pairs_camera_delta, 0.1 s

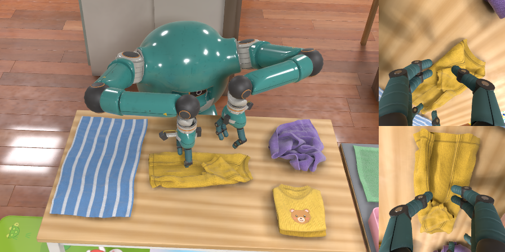R -14 101 1558, -4 67 74, -20 -73 65, 36, tips 0 -27 145, 12 26 147, -12 26 147. L 135 46 1611, -8 69 72, 66 58 -49, 37, tips 0 28 145, 12 -27 146, -12 -26 146. Base. Camera 1993, 2 -73 -68

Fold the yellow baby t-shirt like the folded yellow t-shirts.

R: position x=+0 y=+0 z=+0 grip=+1 thumb thumb_x=+0 thumb_y=+0 thumb_z=+0 index index_x=+0 index_y=+1 index_z=-1 middle middle_x=+0 middle_y=+0 middle_z=+0 | L: position x=+0 y=+0 z=+0 rotation rx=+0.1 ry=+0.0 rz=+0.0 grip=-1 thumb thumb_x=+0 thumb_y=+1 thumb_z=+0 index index_x=+0 index_y=+0 index_z=+0 middle middle_x=+0 middle_y=-1 middle_z=+0 | base forward=+5 left=-14 turn_left=+5.2
